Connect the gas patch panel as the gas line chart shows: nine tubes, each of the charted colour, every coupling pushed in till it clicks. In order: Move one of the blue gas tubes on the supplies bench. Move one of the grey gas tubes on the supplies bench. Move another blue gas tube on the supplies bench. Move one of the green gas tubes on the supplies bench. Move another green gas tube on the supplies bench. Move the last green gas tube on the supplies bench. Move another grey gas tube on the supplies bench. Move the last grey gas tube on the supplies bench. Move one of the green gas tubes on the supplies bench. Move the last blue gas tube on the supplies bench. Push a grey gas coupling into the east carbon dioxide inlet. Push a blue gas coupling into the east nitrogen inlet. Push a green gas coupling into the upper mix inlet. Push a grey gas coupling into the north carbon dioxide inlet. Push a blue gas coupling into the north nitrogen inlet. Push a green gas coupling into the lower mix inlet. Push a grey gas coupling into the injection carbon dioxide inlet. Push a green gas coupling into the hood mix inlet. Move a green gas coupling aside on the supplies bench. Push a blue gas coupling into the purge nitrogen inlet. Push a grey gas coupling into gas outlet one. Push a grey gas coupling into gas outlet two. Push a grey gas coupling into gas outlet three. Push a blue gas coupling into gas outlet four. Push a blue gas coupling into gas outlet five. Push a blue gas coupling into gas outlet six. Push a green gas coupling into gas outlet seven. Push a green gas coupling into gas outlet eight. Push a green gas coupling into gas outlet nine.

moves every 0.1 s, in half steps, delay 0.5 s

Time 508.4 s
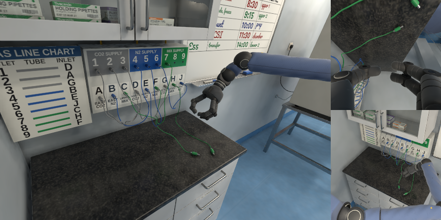C528 R549609437450579464567508426022t500477659i515522660m485521660e696534426

R560548494530440469500
R540544496520458478500
R520538496511476485500
R507522496
hold
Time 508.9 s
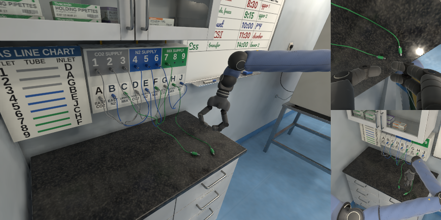C528 R569625434487598485599511489022t500477659i515522660m485521660e685522427

hold
hold
hold
R500518498
R502540498500500498500
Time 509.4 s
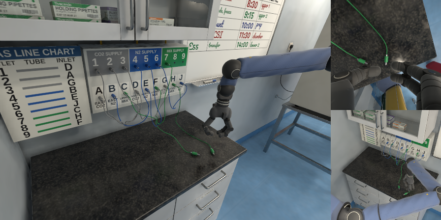C528 R575634435500600493600500510022t500477659i515522660m485521660e679521428

R504562497e489524508
R501574496e487526509
R501578496
R501572496
R502556498
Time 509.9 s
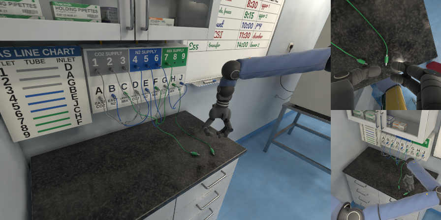C528 R575638435501600493600500510022t500477659i515522660m485521660e678523429

R502540498
R499524496
R499516496
hold
hold
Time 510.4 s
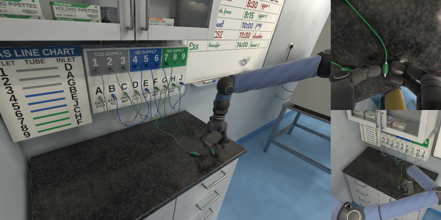C528 R576657434502600493600499510022t500477659i515522660m485521660e674530431

hold
R499498496
Rt500503500i500497501m500496500
Rt500504500i500496501m500495500
Rt500504500i500496501m500495500
Rt500504500i500496501m500495500
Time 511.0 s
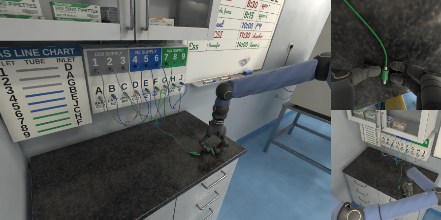C528 R576661434501600493600500510022t500477659i515521659m485521660e674532431

Ri500496500m500495500
Rt500498499i500495500m500501500
Rm500501500
Rt500498500i500496501
Ri500496501
Ri500496501
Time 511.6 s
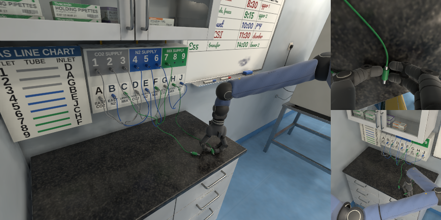C528 R575661434501600493600500510011t500482659i515516660m485515660e674532431

Rt500502500i500501500
Rt500509496i500496497m500494497
Rt500515492i500491494m500489494
Rt500519489i500485492m500484492
hold
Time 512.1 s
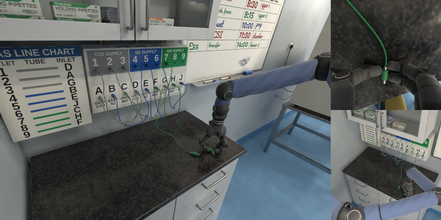C528 R576661434501600493600500510012t500479659i515510660m485516660e674532431

R500494498t500514492i500488494m500488494
R500488498t500511495i500489495m500489495
R499476496m500489494
R499462496
R499442496e509474494
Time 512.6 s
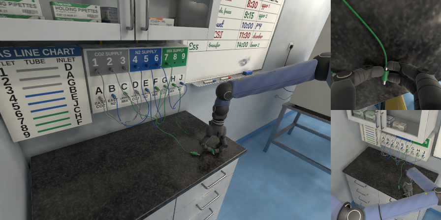C528 R575661434501600493600500510006t500485657i515510659m485514660e674532431

R497422496498504502500
R485404497493516507500t500513493i500487493m500487493
R471398496487532515500t500515492i500486492m500486492
R451412498474554524500t500516491i500484491m500484492e551504488
R436430499463570530500t500517490i500483490m500484491
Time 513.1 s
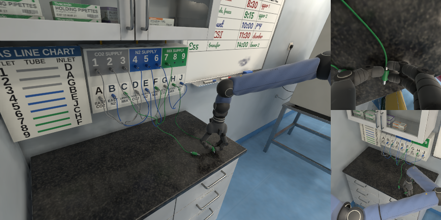C528 R575654434501600493600500510006t500485657i515511660m485515660e676529431

R431440502453578530500
R434438505446578527500
R439430511442574524500
R444424514437570523500
R451416518433568520500e546544484
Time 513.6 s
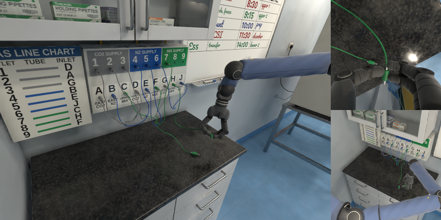C528 R565631433481596481595514473005t500485657i515511660m485514661e687527428

R458414523428562515500e540538488
R465410530425556511500
R472412532424550509500
R479410537424542507500
R484410540422538506500
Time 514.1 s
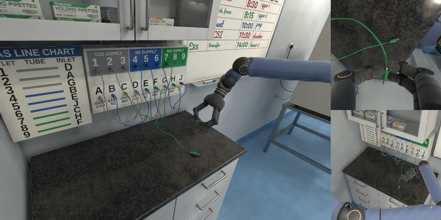C528 R549613436445574460555496417005t500485657i515510660m485514661e699538425

R488410543421532504500
R491412547423526504500
R492410553425520503500
R491406563423516502500
R485406575422512500500e466552513
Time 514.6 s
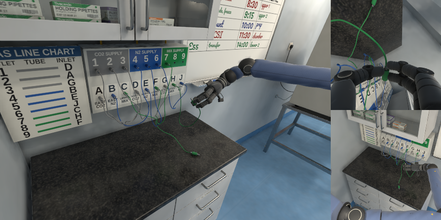C528 R541589445424541450519440422005t500485657i515510660m485514661e705547423

R462420585441506500500e432536526
R441438592466502503500
R431456582484502503500
R440474567
R457486548
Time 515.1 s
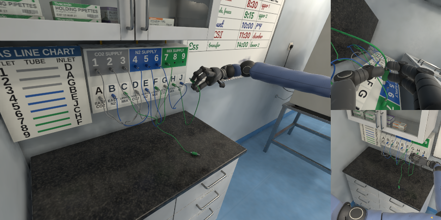C528 R537565460415508448506403475005t500485657i515510660m485514661e702558424

R472492532
R487498515t500516491i500484491
R495496503t500514492i500486492m500486492
Rt500512494i500488494m500488494
hold
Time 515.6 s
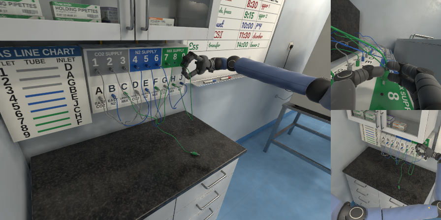C528 R523555480415499448506401491005t500485657i515510660m485514661e680558431

hold
hold
hold
hold
hold
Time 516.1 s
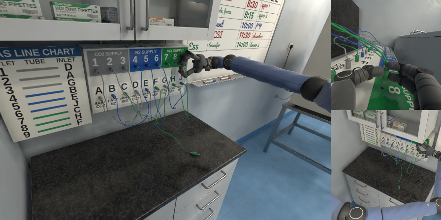C528 R521555482414499448507401491005t500485657i515511661m485514661e677558432

hold
hold
hold
hold
hold
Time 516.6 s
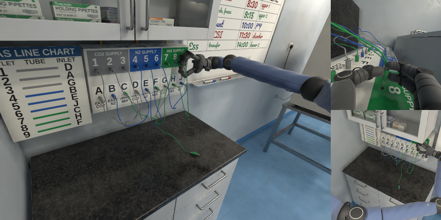C528 R521555482414499448507401491005t500485657i515511661m485514661e677558432

R500496498
R497498505497500496500
R494498511493500495500
R492496512
R491496506
R490494500
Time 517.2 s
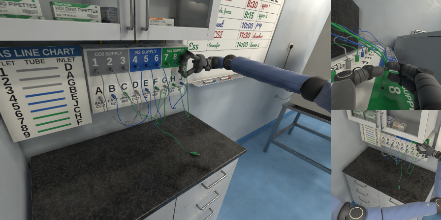C528 R521555482414499448507401491005t500485657i515511661m485514661e677558432

R491496498
R491496498
R494496499
R494498501
R496498501i500487492
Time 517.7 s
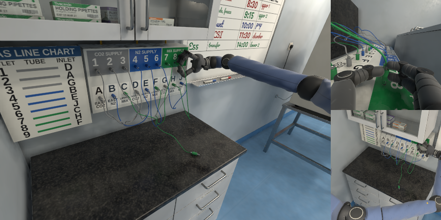C528 R519555485414499448505400494006t500485657i515511661m485514661e673557433

R496498503t500514492i500486491m500486492
R497498505t500516491i500484490m500484491
Rt500517489i500483489m500483490
R498498502
Rt500517490i500483490
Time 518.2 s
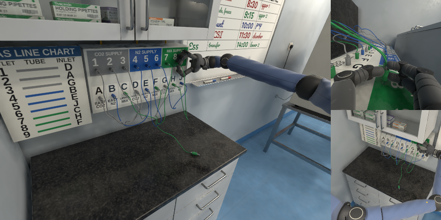C528 R518555486414499448505400494006t500485657i515511661m485515661e671557433

hold
hold
R496498503
R493498507
R492498510
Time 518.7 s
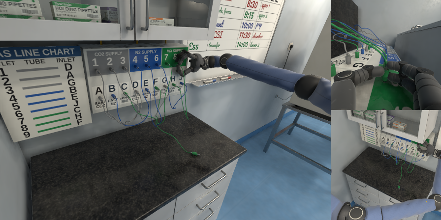C528 R518555487414499448505400494005t500485657i515510661m485514661e670557433

R490498512
R491498514
R489498515
hold
hold
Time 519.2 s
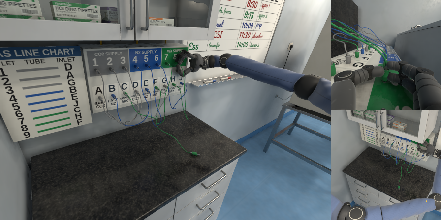C528 R517555487414499448505400494005t500485657i515510661m485514661e669557433

hold
hold
R495498505t500515491i500485491m500485491
R496498503t500506496i500495495m500494495
R498498500t500496500i500507498m500504498
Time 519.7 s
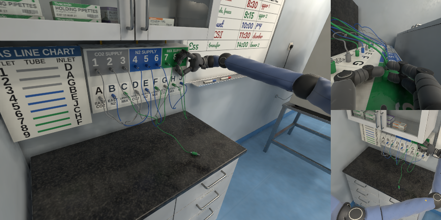C528 R517555489414499448504400494005t500485657i515511661m485514661e667556434

Rt500492502i500510500m500507499
R500496498t500491502i500510500m500507499
R505494495i500508501m500506500
R516492497t500498500i500503500m500505501
R526494499
R543496491t500501500i500499500m500500501
R559500478m500498500
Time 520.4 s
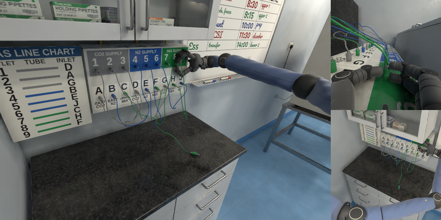C528 R516555489414499448504400494019t500478659i515520660m485519659e668556434

R573502458i500499500
R579506439
R579510416508498500500e607508466
R573518397519498504500e612496461
R550532388545496509500e594480462
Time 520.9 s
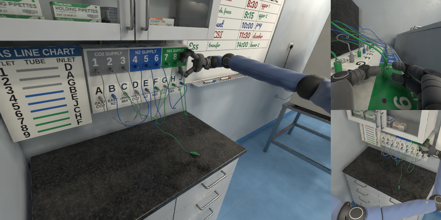C528 R525555488414499449504400494024t500477659i515522660m485523660e677557432

R523548385568492513500
R499558396580486514500
R491556408583482516500
R487556419582478514500
R488556423582476512500
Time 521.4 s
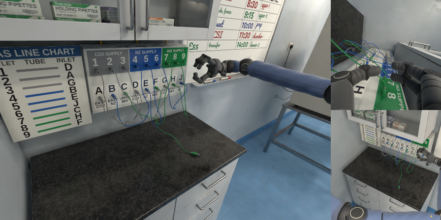C528 R544560467414504449508403478023t500477659i515522660m485522660e705557423

R489554427580470512500
R490556431580466510500e481462508
R491556435582460510500
R493556438581454508500
R496558442579450506500
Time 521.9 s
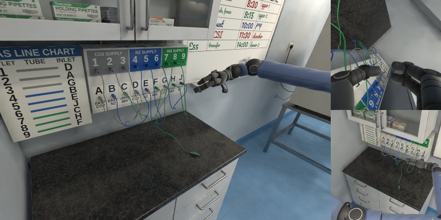C528 R543576444419529448529443423023t500477659i515522660m485522660e711549421

R499556447577446505500
R502554451572440502500
R505552454569436500500e442448518
R508550460567434498500
R511546465564430495500
